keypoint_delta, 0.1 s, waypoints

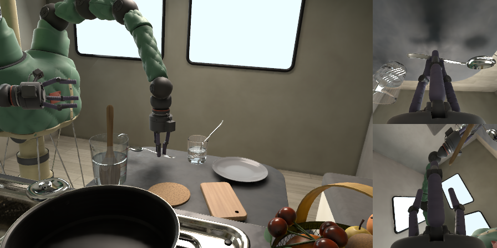R -342 201 873, 96 0 28, -2 100 8, 72. L -76 427 976, 1 100 -1, -96 1 -27, 16. Camera 472, 2 30 95, 100 -5 0

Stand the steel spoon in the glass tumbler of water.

R500499500502503500500503499 L500489499515499505485499497
